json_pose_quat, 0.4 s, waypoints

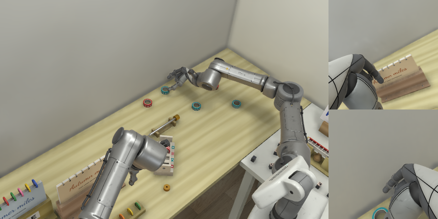R 763 -528 59, 63 43 -64, 55 -83 -2, 44, tips 12 9 134, 16 92 136, 7 47 80, -11 43 71. L 526 127 272, 0 0 -100, -100 0 0, 43, tips 12 -10 134, 16 -92 135, 6 -47 80, -11 -44 72. Base. Camera 68 688 1321, 35 -60 -72, -82 -56 7
{"right": {"position": [0.763, -0.528, 0.059], "rotation": [0.130, -0.869, -0.258, -0.402], "gripper": 0.044, "thumb": [0.012, 0.009, 0.134], "index": [0.016, 0.092, 0.136], "middle": [0.007, 0.047, 0.080], "ring": [-0.011, 0.043, 0.071]}, "left": {"position": [0.526, 0.127, 0.272], "rotation": [0.000, -0.707, 0.707, 0.002], "gripper": 0.043, "thumb": [0.012, -0.010, 0.134], "index": [0.016, -0.092, 0.135], "middle": [0.006, -0.047, 0.080], "ring": [-0.011, -0.044, 0.072]}, "base": [0.000, 0.000, 0.000]}

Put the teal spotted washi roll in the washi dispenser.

{"right": {"position": [0.773, -0.518, 0.037], "rotation": [0.117, -0.877, -0.227, -0.406]}, "left": {"position": [0.527, 0.127, 0.272], "rotation": [0.000, -0.707, 0.707, 0.001], "thumb": [0.012, -0.011, 0.134]}}
